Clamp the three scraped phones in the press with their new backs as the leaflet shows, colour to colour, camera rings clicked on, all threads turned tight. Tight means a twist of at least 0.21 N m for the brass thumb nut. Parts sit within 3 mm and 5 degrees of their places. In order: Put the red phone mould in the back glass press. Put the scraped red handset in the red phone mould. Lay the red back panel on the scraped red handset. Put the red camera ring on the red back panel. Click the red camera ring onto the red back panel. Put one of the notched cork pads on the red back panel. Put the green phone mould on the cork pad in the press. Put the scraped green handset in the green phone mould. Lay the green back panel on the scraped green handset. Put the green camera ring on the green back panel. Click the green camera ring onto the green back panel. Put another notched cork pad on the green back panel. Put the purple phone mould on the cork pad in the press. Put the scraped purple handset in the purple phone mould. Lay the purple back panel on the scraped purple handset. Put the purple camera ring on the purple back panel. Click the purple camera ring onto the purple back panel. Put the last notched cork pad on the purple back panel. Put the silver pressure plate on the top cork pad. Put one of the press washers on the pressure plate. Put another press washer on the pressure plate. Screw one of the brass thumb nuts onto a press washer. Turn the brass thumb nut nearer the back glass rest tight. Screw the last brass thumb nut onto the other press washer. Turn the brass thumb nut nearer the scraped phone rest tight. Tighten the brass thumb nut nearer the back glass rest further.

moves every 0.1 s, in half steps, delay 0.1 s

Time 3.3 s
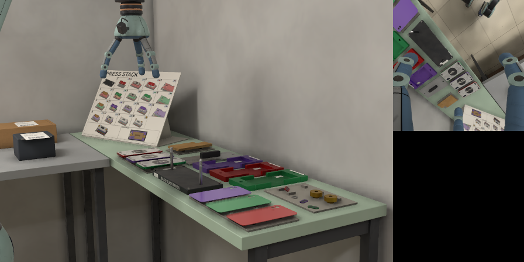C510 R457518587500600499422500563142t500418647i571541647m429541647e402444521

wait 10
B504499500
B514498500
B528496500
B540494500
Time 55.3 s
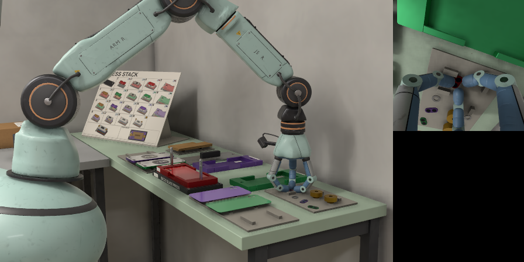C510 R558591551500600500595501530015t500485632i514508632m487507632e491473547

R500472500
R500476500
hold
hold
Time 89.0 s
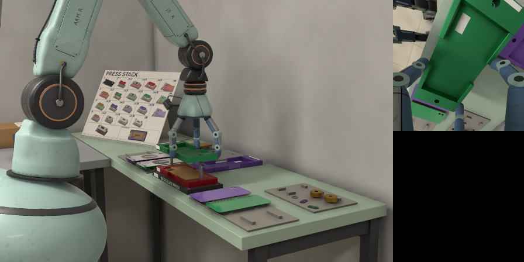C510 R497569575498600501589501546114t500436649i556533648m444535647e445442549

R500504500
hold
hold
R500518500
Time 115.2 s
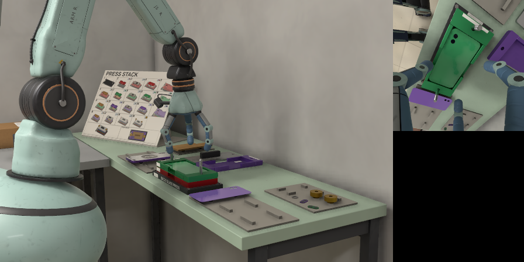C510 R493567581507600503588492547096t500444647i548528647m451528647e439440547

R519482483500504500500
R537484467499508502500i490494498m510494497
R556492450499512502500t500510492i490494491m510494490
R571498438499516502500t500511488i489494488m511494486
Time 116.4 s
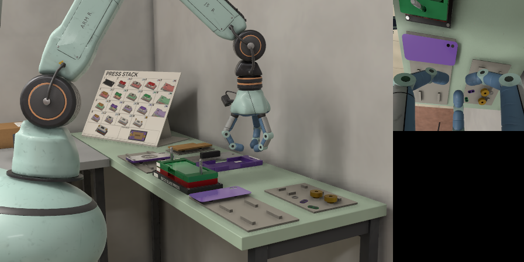C510 R534564545502600501599498510028t500476633i518510633m483510633e461448544

R581516429499524502500t500504500
R577532432497522501500t500501499i497498498m503498498
R572548436497522501500t500505496i491495494m509495494
R562562446497520501500t500502499i497498498m503498498
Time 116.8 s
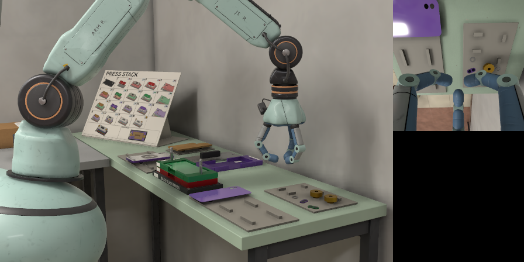C510 R549568531500600501600500495022t500480632i516509632m484509632e477457538

R555568452498516499500t500500501i503501502m497502502
R543560462498512499500
R530544475
R515524486499502497500t500500501
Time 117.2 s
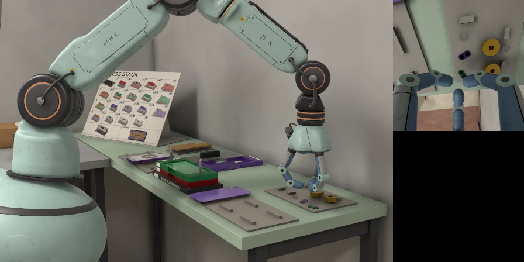C510 R562582520498600500598502481020t500481632i515508632m485509632e491470532

R506510496
hold
hold
R500500500
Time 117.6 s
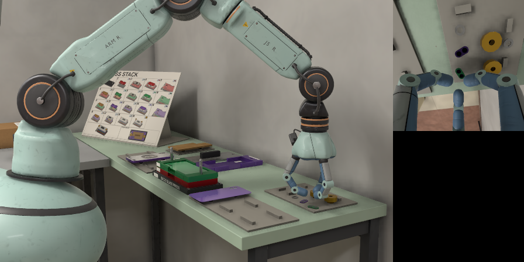C510 R563584519499600499598501481021t500481633i516509632m484509632e493472531

hold
R500502500
R500512500500494500500
R500524500502488501500
R502528501502490501500
R502524501
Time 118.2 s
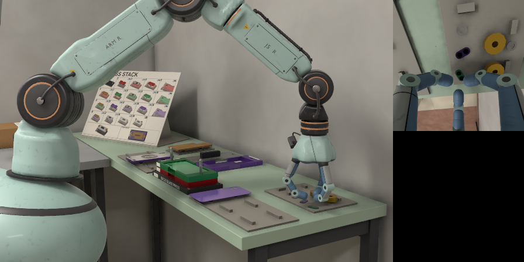C510 R563587519499600500599501485021t500481633i516509632m484509632e494474531

R500518500
R498514499
R500508500
hold
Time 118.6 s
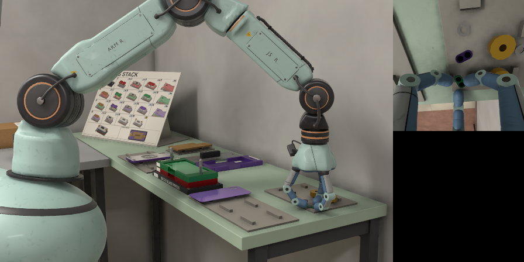C510 R563591519499600500599501487021t500481633i516509632m484509632e496476531

R500502500
hold
Rt500505500i496498500m504498500
hold
Rt500505500i496498500
Rt500500499i498499499m501499499
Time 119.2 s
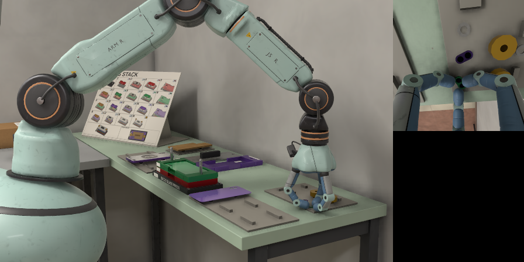C510 R563591519499600500599501487015t500486633i513507632m487508632e496476531

Rt500502498i495497497m504497497
hold
R500500500t500503499m504498498
R500492500
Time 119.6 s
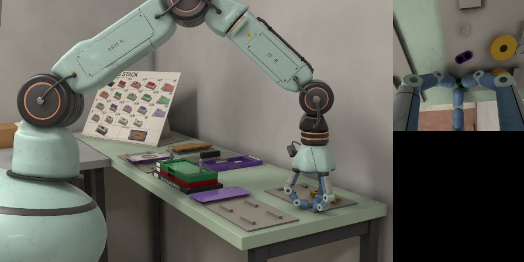C510 R563592519499600500599501487014t500485632i513507632m487507632e496476531

R500484500
R500476500t500503498
R500474500
R500482500
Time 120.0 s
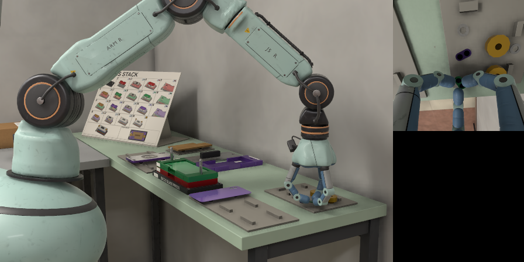C510 R563588519499600500599501487014t500486632i513507633m487507632e495474531

hold
hold
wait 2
R480486514
R461472533499502502500
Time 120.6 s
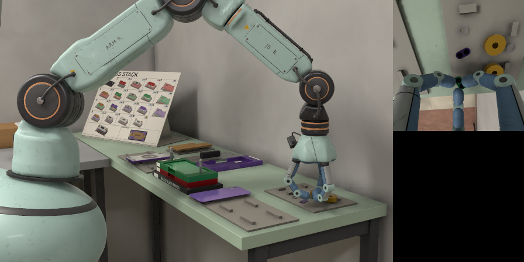C510 R563586519499600500599501487014t500486632i513507633m487507632e494473531

R443458547497506501500
R431452556499508502500
R428450559499510504500
R427452563499510504500
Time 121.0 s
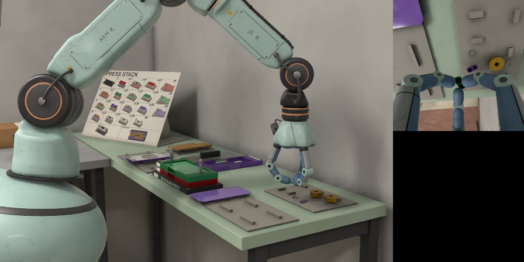C510 R554579526499600499599501484014t500486632i513507633m487507632e484463537

R424460564499510504500
R422470563499512504500
R420482565498514506500
R418490568498514506500
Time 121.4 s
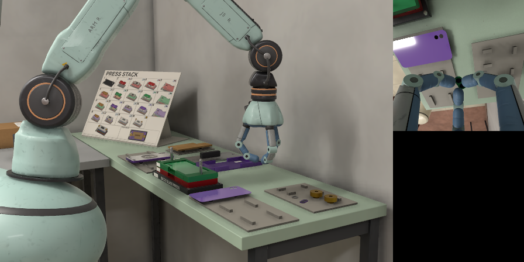C510 R537570540497600498597502477014t500486632i513507633m487507632e469452543

R418496568499512504500
R416498570499512504500
R418500568499512504500
R418502568499512504500
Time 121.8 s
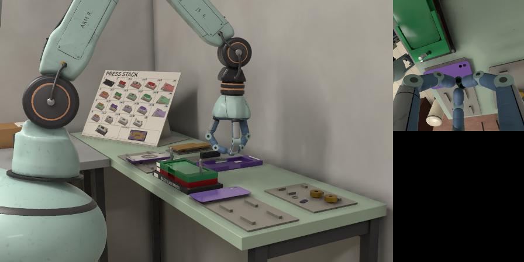C510 R519568555495600496594504467014t500486632i513507633m487507632e457447548

R418502568499512504500
R418500568499512504500
R418500568501512504500
R418500568501512504500
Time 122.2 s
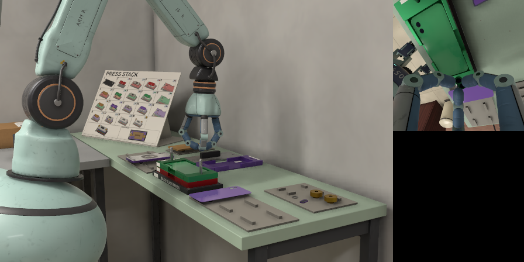C510 R501568570493600495591504458014t500486632i513507633m487507632e448443550

R428500559499510504500
R437504552499506504500
R456516540501504503500
R472528524
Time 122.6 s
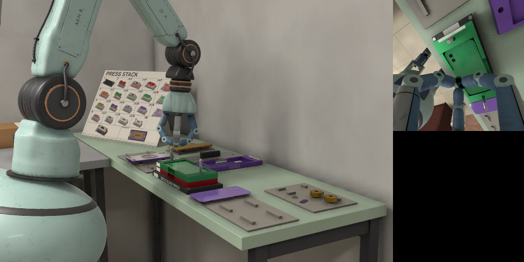C510 R484568583491599494587505451014t500486632i513507633m487507632e442442552

R487538512
R496540505
R499528502500502500500
R500512500
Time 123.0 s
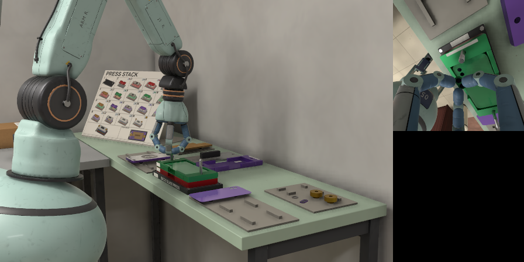C510 R479576588490599494587506450014t500486632i513507633m487507632e446445556

hold
hold
R500500500
hold
R500502500
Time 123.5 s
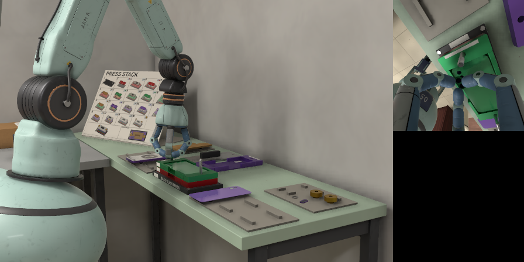C510 R479577588490599494586506450014t500486632i513507633m487507632e447445557

R498512499
R497522501i495496496m504499498
R497522501
R500518500
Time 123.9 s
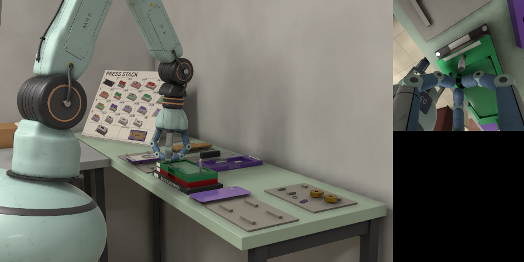C510 R479580588490599494586506450014t500486632i513507633m487507632e448446559

hold
hold
R500500500
hold
Rt500502499i496498498
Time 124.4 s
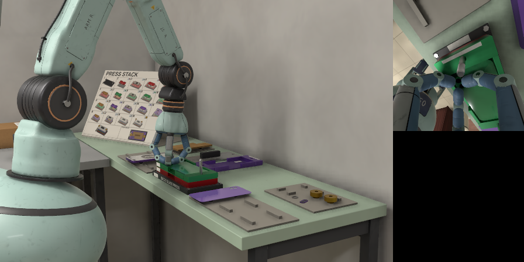C510 R479582588490599494586506450014t500486632i513507632m487507632e449447560

Rt500501499i499499499m501500499
Rt500499500i501501500m499501500
Rt500497500i503501500m497501500
hold
Rm499501500
R500498500t500499500i500501500
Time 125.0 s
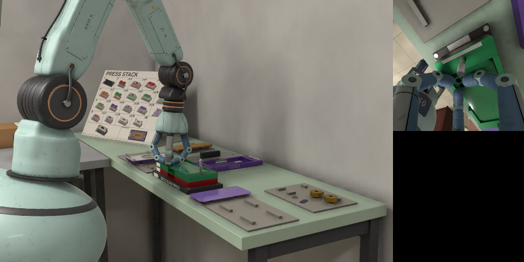C510 R479582588490599494586506450018t500483632i515508632m485508632e449447560

R502490501506500489500
R504484501511500481500
R502486501509500486500
hold
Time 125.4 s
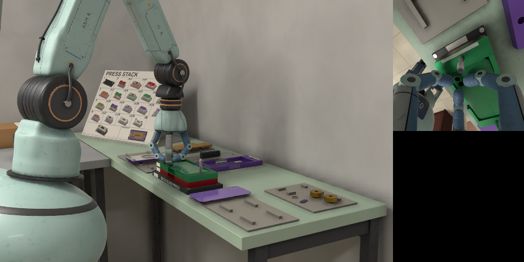C510 R479580588497600498586502450020t500482632i515509632m485509632e446445557

hold
hold
hold
hold
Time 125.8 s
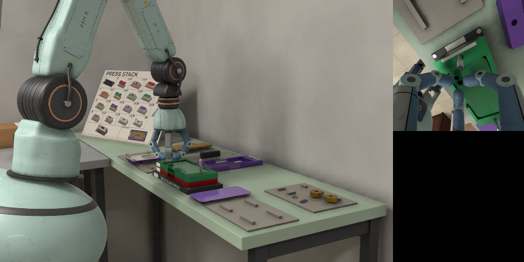C510 R480580589499600500586501450020t500482632i515509632m485509632e445444556

R500502500
hold
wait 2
Rt500505500i496498500m504497500
hold
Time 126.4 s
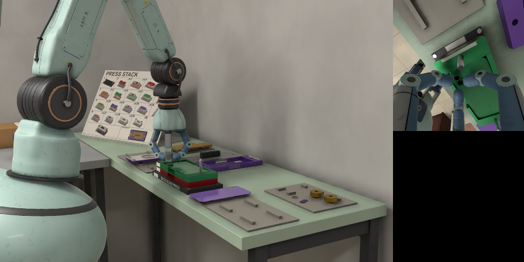C510 R479580589499600500586501450020t500482632i515509632m485509632e445444556

Rt500505500i496498500m504498500
Rt500504500i496498500m504498500
Rt500504500i496498500m504498500
Rt500504500i496498500m504497500
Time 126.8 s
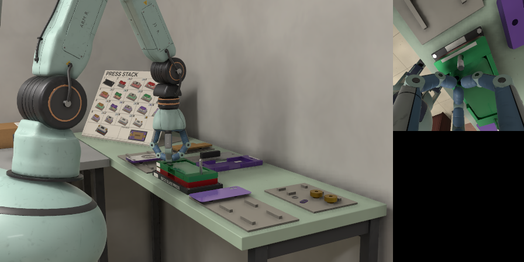C510 R479580589499600500586501450010t500488632i511507632m489507633e445444556

Rt500504500i496498500m504497500
Rt500505500i496497500m504497500
R501502498t500502500i498498500m502499500
R501508498499500497500t500503498i496498497m504498497
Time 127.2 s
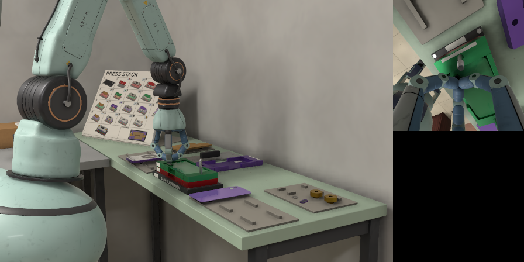C510 R479580589499600500586501450000t500492633i507504633m493504633e445444556

R501512498i496497497m505497497
R500512500t500503498m505497497
R500508500
hold
